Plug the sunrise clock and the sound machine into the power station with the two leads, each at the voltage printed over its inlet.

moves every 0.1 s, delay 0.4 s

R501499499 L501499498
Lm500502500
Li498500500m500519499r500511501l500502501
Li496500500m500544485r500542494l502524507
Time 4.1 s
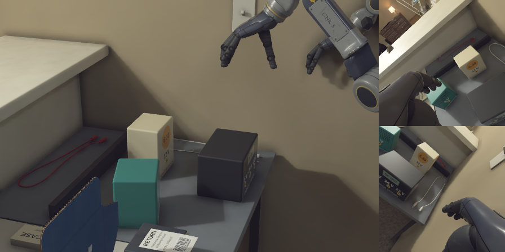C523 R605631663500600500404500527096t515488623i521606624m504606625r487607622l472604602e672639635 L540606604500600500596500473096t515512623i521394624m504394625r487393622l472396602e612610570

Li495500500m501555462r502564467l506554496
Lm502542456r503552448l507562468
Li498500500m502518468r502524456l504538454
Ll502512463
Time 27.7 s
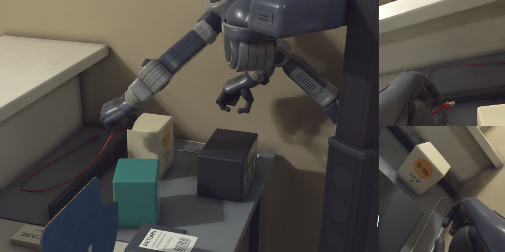C523 R535664663498599515402495520010t518529607i518565608m506544574r490540566l478539560e619666645 L453662625501594535600500499001t518465606i519444608m507455562r489457555l478458551e527585654

L502500526500505500500 B494499522
L502500527500504500500 B494499523
L503499528500505500500 B493500523
L503499528500505500500 B493500524
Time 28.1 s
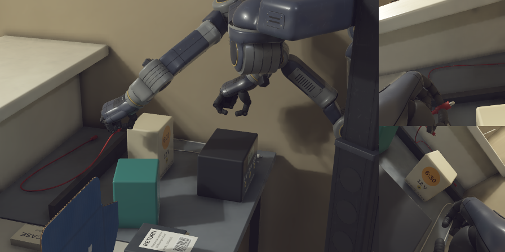C523 R533664658497599514401495514010t518529607i518565608m506544574r490540566l478539560e618666644 L453662625500594535600500499001t518465606i519444608m507455562r489457555l478458551e531583649

L503499527500505500500 B494500524
L503499528500505500500e509493500 B494499524
L502500529500505500500e508493500 B493499524
L502499529500504501500e509495500 B493500525
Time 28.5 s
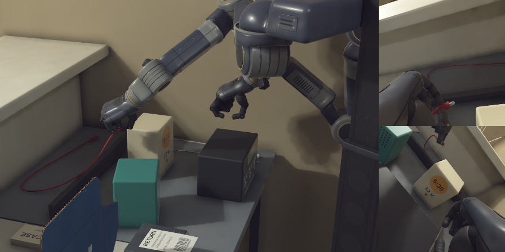C523 R530664651496599514400495507010t518529607i518565608m506544574r490540566l478539560e616666644 L453662626500594535600500499001t518465606i519444608m507455562r489457555l478458551e535580643

L503499529500505501500 B493500525
L503499528501505500500 B493499524
L503499528501505500500t500494497m500500501 B493499524
L503499529500505500500 B493500524
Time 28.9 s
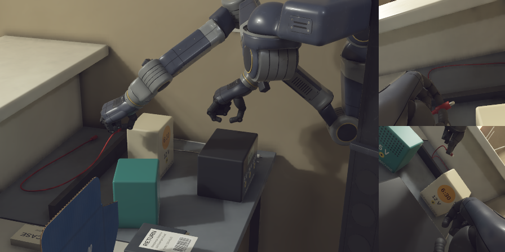C523 R528665644495599514400495499010t518529607i518565608m506544574r490540566l478539560e614666643 L453663626501594535600500499001t518465606i519444608m507455562r489457555l478458551e538578637

L502500528500505500500e504494500 B494500524
L502499527500505500500 B494500523
L502499527500504500500 B493499523
L503499527500504500500 B493499522
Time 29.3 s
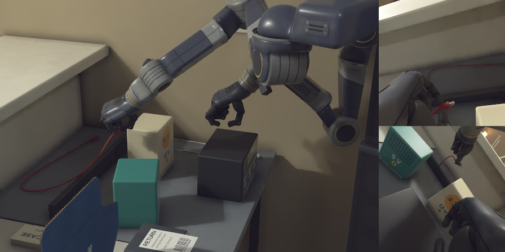C523 R526664636494599513400495492010t518529607i518565608m506544574r490540566l478539560e612666642 L453662626500593535600500499001t518465606i519444608m507455562r489457555l478458551e540576630

L503499526500505500500 B494500522
L502499525500505500500e499497499 B494500522
L501500523500504500500e499497499 B494499521
L502499523500504501500e501498500 B495499520
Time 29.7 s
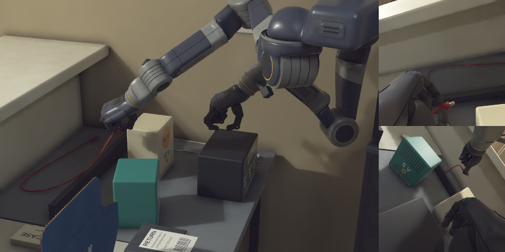C523 R525664629493599513401495485010t518529607i518565608m506544574r490540566l478539560e611666641 L453663626501594535600500499001t518465606i519444608m507455563r489457555l478458551e541574624

L503499523500504501500 B495500519
L503499522500503500500 B495500518
L502500520500503500500 B495500518
L502499519501504500500 B495500517
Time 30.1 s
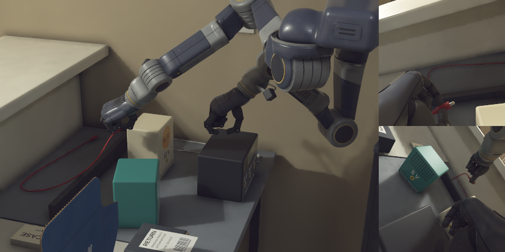C523 R525664623492599512403495478010t518529607i518565608m506544574r490540566l478539560e609666640 L453663626501594535600500499001t518465606i519444608m507455563r489457555l478458551e542573618

L502499518501503500500 B495500516
L502499517500503500500 B496500514
L502499516500503500500 B497499513
L501500514500502500500e498499499 B497499513
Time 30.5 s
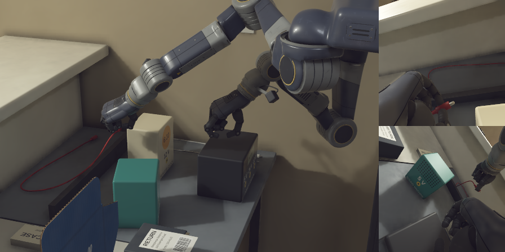C523 R525664617491599512404495473010t518529607i518565608m506544574r490540566l478539560e608665639 L453663626500594535600500499001t518465606i519444608m507455563r489457555l478458551e543573614

L501500513500502500500 B497500512
L501499511500502500500 B497500510
L502499510500502501500 B497500509
L502499508500502501500 B497500508
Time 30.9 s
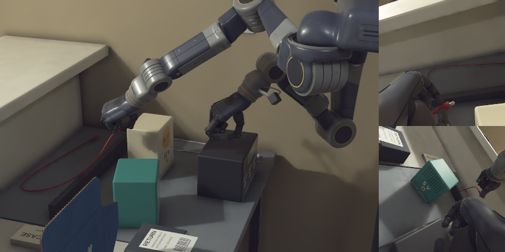C523 R525664613491599512405495468010t518529607i518565608m506544574r490540566l478539560e607665639 L453662626501594535600500499001t518465606i519444608m507455563r489457555l478458551e544573611

L501499507 B498500507
L501499506500501500500 B499500505
L501499505 B499500504
hold
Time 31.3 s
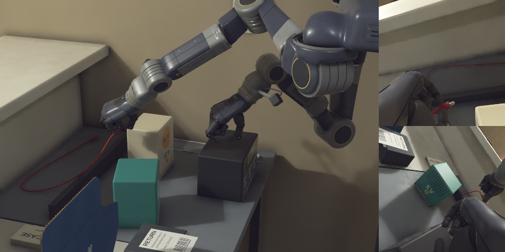C523 R525664609491599511406495466010t518529607i518565608m506544574r490540566l478539560e606665638 L453663626500594535600500499001t518465606i519444608m507455563r489457555l478458551e544573608

L501499501 B500500502
hold
hold
hold
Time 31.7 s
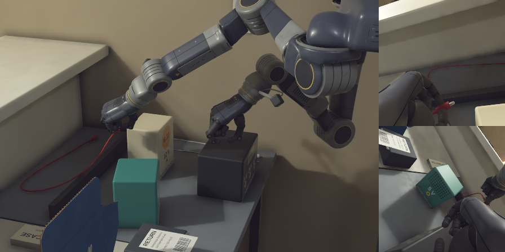C523 R525664608490599511407495464010t518529607i518565608m506544574r490540566l478539560e606665638 L453662626500594535600500499001t518465606i519444608m507455563r489457555l478458551e545574607

Le502505502
Le507515506
Le512524509
Le511527508
Le509527506
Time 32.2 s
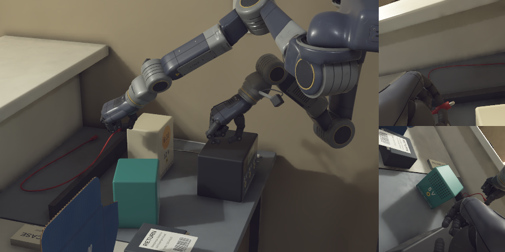C523 R525664608490599511407495464010t518529607i518565608m506544574r490540566l478539560e606665638 L453662626500594535600500499001t518465606i519444608m507455563r489457555l478458551e545574607

Le510528505
L504500497501498500500e509522504
L510500494502495498500e511509503
L516500491504491496500e513499504
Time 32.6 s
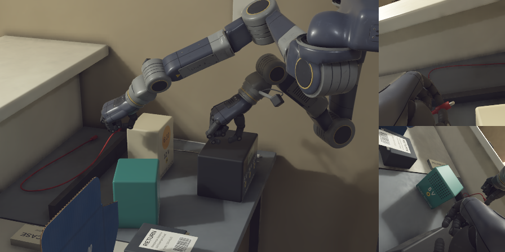C523 R525664608490599511407495464010t518529607i518565608m506544574r490540566l478539560e606665638 L453662626500594535600500499001t518465606i519444608m507455563r489457555l478458551e549583610

L523501488505487495500e517493504
Re499500500 L526502487506485494500e518489503
L526502486506485494500t500493497i502508495e516486502
L526502485506485494500t500494497
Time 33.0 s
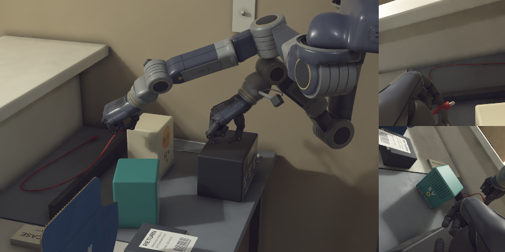C523 R525664608490599511407495464010t518529607i518565608m506544574r490540566l478539560e606666638 L455662625500593536600499503001t518465606i519444608m507455563r489457555l478458551e555591612

L526501486506485493500t500493497
L526502485506485493500t500491496i501509494
L525502484505485494500t500492496
L524502483505485494500t500494497i501507495e517496501
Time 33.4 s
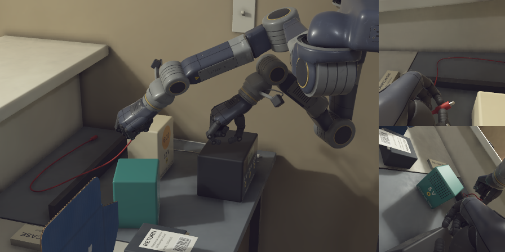C523 R525665608490599511407495464010t518529607i518565608m506544574r490540566l478539560e606666638 L465663620499590544597490524001t518465606i519444608m507455563r489457555l478458551e563587613

L523502482506485493500e516503501
L522502481506485494500e515507500
L522503480506485494500e515506500
L521502479506485494500e514505500
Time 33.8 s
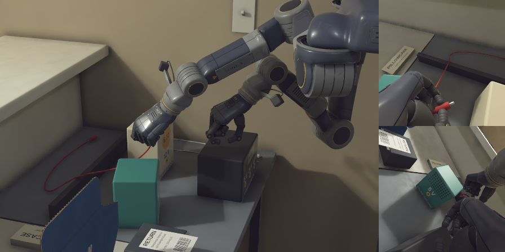C523 R525664608490599511407495464010t518529607i518565608m506544574r490540566l478539560e605666638 L476664614496585552587478544001t517465606i519444608m507455563r489457555l478458551e570581614

L519502478506485494500e511506500
L518503478506486493500e507509500
L517505480506486493500e504506500
R495500500499499500500 L515508481505485494500
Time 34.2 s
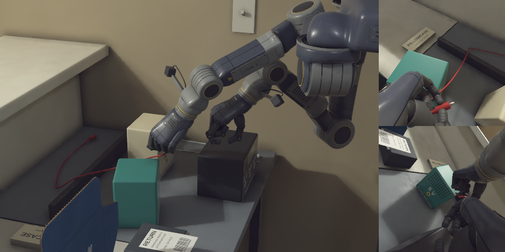C523 R525664608490599511407495464010t518529607i518565608m506544574r490540566l478539560e606665638 L486665606491581558572465560001t517465606i519444608m507455563r489457555l478458551e578583614

R484500501496495500500 L513510484505485494500
R472501503494492499500 L510513487506485493500
R461501505492490499500 L508517489506485493500
R455501505490488499500 L507521492506485494500
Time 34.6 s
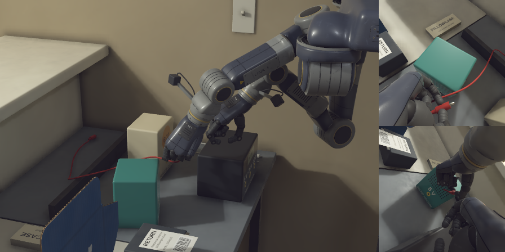C523 R525664608490599511407495464010t518529607i518565608m506544574r490540566l478539560e606665638 L493666597485576563553453571001t517465606i519444608m507455563r489457555l478458551e582586614

R453501505489487499500 L505524495506485494500
R453501505489487500500 L503526497506485494500
R454501505489487500500 L501528498506485494500
R455501505490488500500 L499531498505486494500
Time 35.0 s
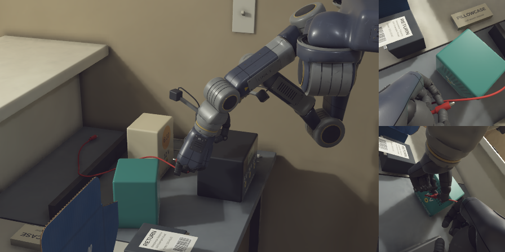C523 R513665609491600502411493454010t518529607i518565608m506544574r490540566l478539560e597664638 L498672591477573565530442576001t517465606i519444608m507455563r489457555l478458551e578585614

R458501504491489499500 L496533496505487495500t501493497i502508495
R463501504492491500500 L492530494504490496500e483526498
R472501502494493500500 L490523494t501491496i502509494e490529497
R483500501496495500500 L492515494i501509495
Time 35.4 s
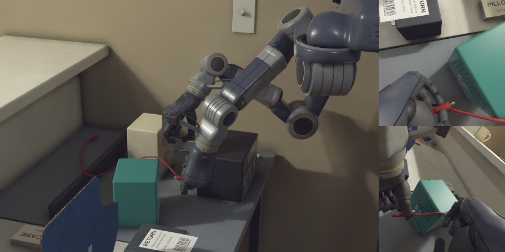C523 R492666611495599484422486439010t518529607i518565608m506544574r490540566l478539560e580658641 L498684590468569565507433574001t518465606i519444608m507455563r489457555l478458551e571588614

R494499500 L497506496t500493497i500507496
hold
R502500499500500501500
hold
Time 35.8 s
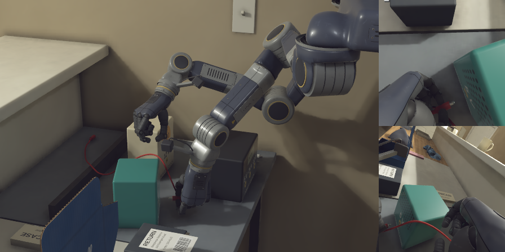C523 R476667612500596472431479431010t518529607i518565608m506544574r490540566l478539560e565648644 L494697588463568564492429570001t518465606i520444608m507455563r489457555l478458551e564599613

hold
hold
hold
L498499499
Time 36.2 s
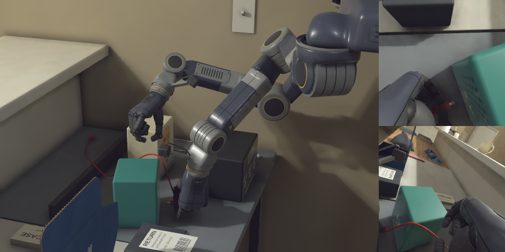C523 R474666612500595470433477430010t518529607i518565608m506544574r490540566l478539560e563647644 L494699587463568564492429570001t518465606i519444608m507455563r489457555l478458551e563601613

R501499500 L495498499
L494497499
L494497499
L494499499
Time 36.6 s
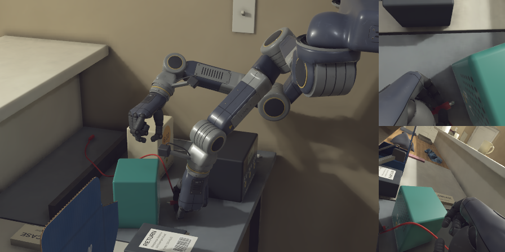C523 R474667612499595470433477430010t518529607i518565608m506544574r490540566l478539560e563647644 L493699587463568564492430571001t518465606i519444608m507455563r489457555l478458551e563601613

L495499499
L496499499
L497499500
L497500500
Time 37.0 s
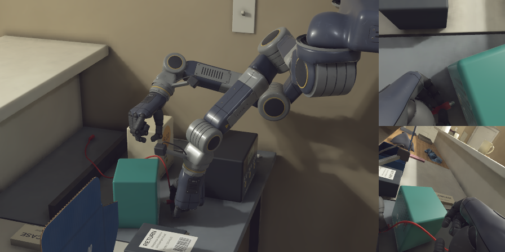C523 R474666612500595470433477430010t518529607i518565608m506544574r490540566l478539560e563647644 L491698587463568564492430571001t518465606i519444608m507455563r489457555l478458551e561600613

L498500499
L499499499t501492497i502508496
Lt501490496i502510495
Lt501489494i502511493
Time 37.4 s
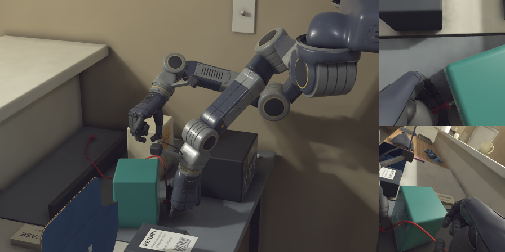C523 R474666612500595470433477430010t518529607i518565608m506544574r490540566l478539560e563647644 L489698587463568564492430571001t518465606i519444608m507455563r489457555l478458551e559601612

Lt501487493i502514492
R500500497 Lt502484490i504517489r500500501
R497501487 L499499499500500501500t503478486i505521484
R493501475 L499499499i504522483
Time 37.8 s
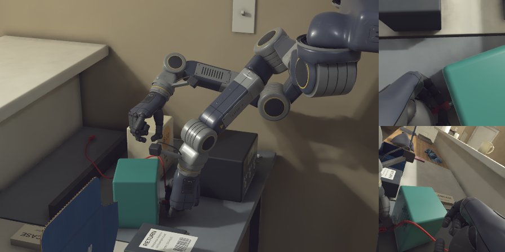C523 R474666612500595470433477430010t518529607i518565608m506544574r490540566l478539560e563647644 L488698587463568564492430571000t518465606i519444609m507455563r489457555l478458551e558601612

R489501463500500500500 L499500499500500502500i505522483
R487502455 Lt503478485
R487503451 L499499498i505523483r500500499
R487503453500501500500 L499499498500500501500
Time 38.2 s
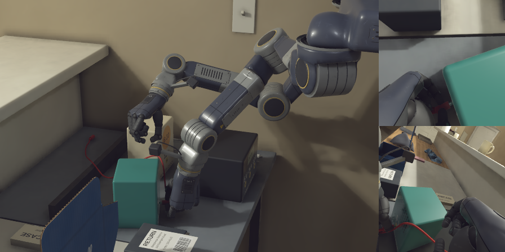C523 R474667610500595470433477430010t518529607i518565608m506544574r490540566l478539560e562647643 L488698587463568564493429571000t517464606i518443609m507455563r490457556l478458551e558601612

R490505466
R494508480
R498510491
R500509497 L498499499t504477484
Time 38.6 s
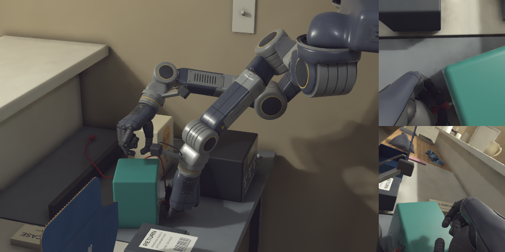C523 R468668592500595470433478429010t518529607i518565608m506544574r490540566l478539560e558642636 L488698587462567564494429570000t517464606i519443609m507455563r490457556l478458551e559602612

R501509500 L496499499
R502510500 L494499499
R502512500 L491500498
R501513500t499499500 L490500498
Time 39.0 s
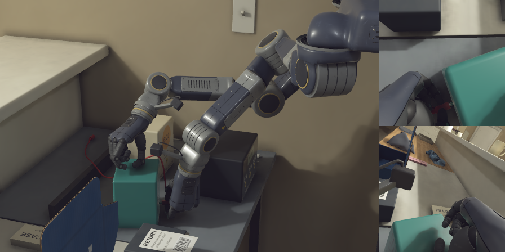C523 R465671581500595470432478430010t518529607i518565608m506544574r490540566l478539560e555639631 L488698587462567564494429570000t517464607i518444609m507455563r490457556l478458551e559602612

L489499499
Rt499498501 L488499499
hold
Rt498497502
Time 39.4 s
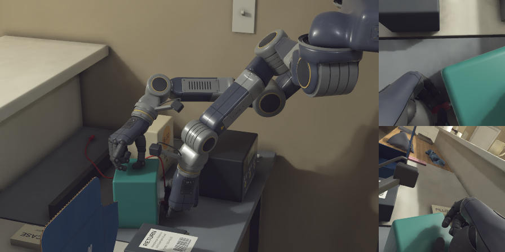C523 R465672581499595470432478430009t518530606i518565608m506544574r490540566l478539560e555639631 L487698587462567564494429570000t516464606i518444609m507455563r490457556l478458551e558602612

hold
hold
R501507499 L497499499t505480487i505521484r500500501l500501501
R501501500500500500500 L500499500t503491494i502510492m500501505r500501502l501502502
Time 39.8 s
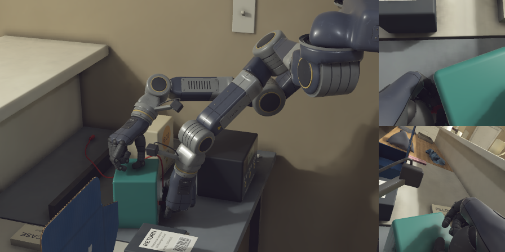C523 R464672581500596470432478430009t518530605i518565608m506544574r490540566l478539560e554638631 L485698587462567564494429570000t515464606i518443609m507455563r490457556l478458551e556602611

R501500500t498497501 L500499500500500500500t503503499i500495497m500499507r500502505l501501505
L501498499t502509500i499490498m500501510r500502508l501501505
L504490491499501500500t502510501i499489499r500502507l500501504
Rt498499501 L509481483498502501500i499493501l500500502
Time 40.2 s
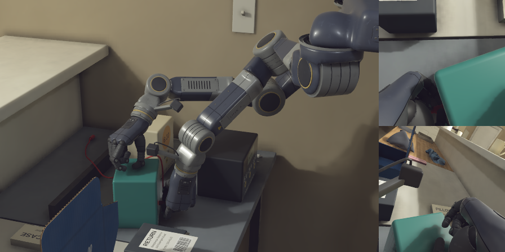C523 R464672581500596471432479430010t518530606i518565608m506544574r490540566l478539560e554638631 L485698587462567564494429570000t515464606i518443609m507455563r490457556l478458551e557602612

L509471475496506503500t500502501i500498501r500500502l500500502
Rt498500500 L506465471494511504500
Rt498500500 L503463469492514505500t500499500i500501500r500500501
L502462470491514505500l500500501
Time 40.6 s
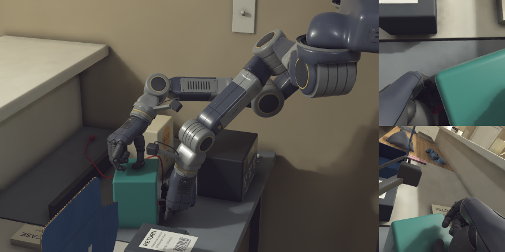C523 R464672581500596471432479430012t518528607i518565608m506544574r490540566l478539560e554639631 L486696585462567563494430571010t517471606i518435607m507456573r490460564l478460556e558601612

L501459473491513505500e498498499
R500500502500500500500 L500457476492513505500e495494500
R497492507501502500500t499500500 L496457477492513505500l501501501e490495499
R493484516503504501500 L488461479492513505500e483498497
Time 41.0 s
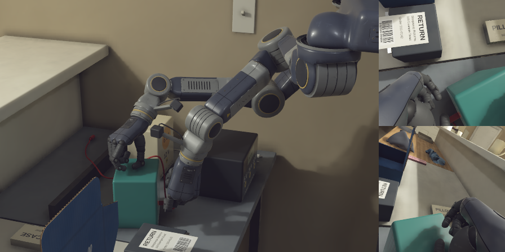C523 R464672581500596471432479430011t517528607i518565608m506544574r490540566l478539560e555639631 L488682573467571562509437577013t517473607i518433608m507457574r490460566l478460558e561600613

R488481528505506501500t501501500 L474477482493512505500e471504492
R487484538507509501500 L461494484493511505500
R501488543507509501500 L455505486493510504500
R520492542506506501500 L453510489494510504500
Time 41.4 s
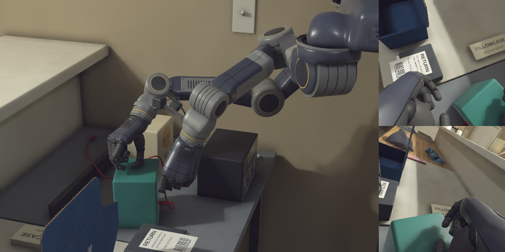C523 R464671582500596472431479431011t516528607i518565608m506544574r490540566l478539560e554638632 L488664561474577559529448581013t518473606i517433608m507457574r490460566l478460559e559599613

R533495538504504500500 L454511490495509505500
R539496535503504500500 L455513490494509505500e471514480
R541498534503503500500 L455516494493511505500
R541498533503503500500 L456518499492512506500
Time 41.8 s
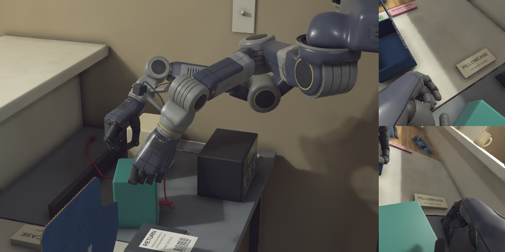C523 R460664598495598481423484438010t517529607i518565608m506544574r490540566l478539560e554638637 L472659554479581554546460579012t518473606i517433608m507457574r490460566l479461560e545603608

R544499529504504500500 L460521502491512506500
R547499520504504500500 L464522506491513507500
R549501503505506500500 L466522508492514507500e490517483
R550502486507507500500 L467521508492513507500
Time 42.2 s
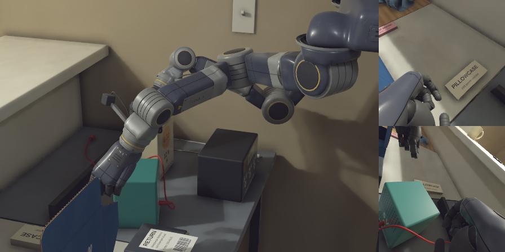C523 R475662615493599486420486442010t517529607i518565608m506544574r490540566l478539560e566650643 L452665550482585549561470573012t518473606i517433608m507457574r490460566l479461560e532610599

R549503476507508500500 L470521507492512506500
R547503473507508500500 L473519506492511505500
R544504474507508500500 L477515505494509505500
R540503476506507500500 L484511505496507504500
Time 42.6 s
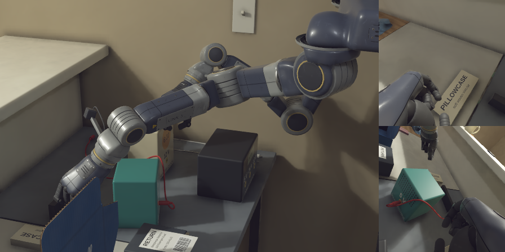C523 R495662623491599493415489448010t517529607i518565608m506544574r490540566l478539560e582659644 L435675551485590541578485561012t518473606i517433608m507457574r490460566l479461560e527618591

R533502481504505500500 L492505504
R524502487503504500500
R513501493
L501500501500500501500
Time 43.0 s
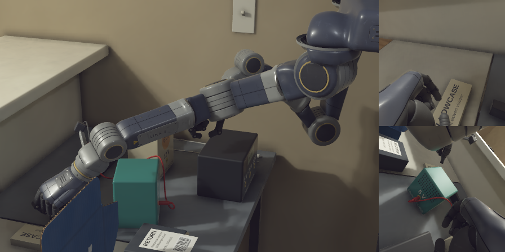C523 R513663614490599504410492457010t517529607i518565608m506544574r490540566l478539560e599664639 L424683553485593534587496549012t518473606i517433608m507457574r490460566l479461560e522624583

L501500500
hold
hold
B502500494
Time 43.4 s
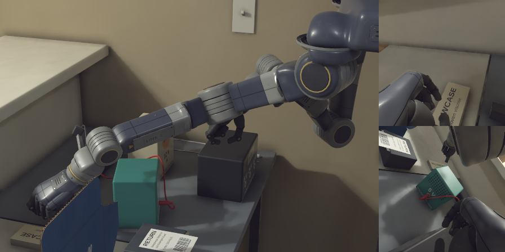C523 R525664607490599510407494464010t517529607i518565608m506544574r490540566l478539560e606665639 L420685554484593532589500545012t518473606i517433608m507457574r490460566l479461560e522625581

B505500483
B509500471
B512500459
B515500449
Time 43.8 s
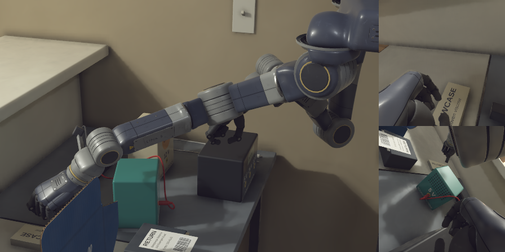C523 R525664607490599510407494464010t517529607i518565608m506544574r490540566l478539560e606665639 L420685554484593532589500545012t518473606i517433608m507457574r490460566l479461560e522625581

B517500441
B519499434
B521499429
B522499426
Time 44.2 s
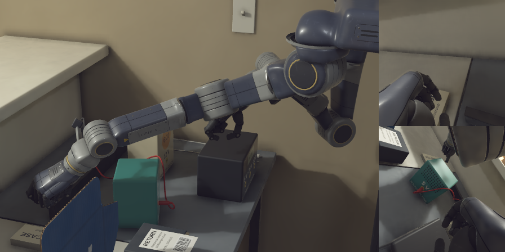C523 R525664613491599511405494470010t517529607i518565608m506544574r490540566l478539560e607665640 L416685567486593533592500539012t518473606i517433608m507457574r490460566l479461560e519625590

B522499425
B522499426
B521500429
B519500434
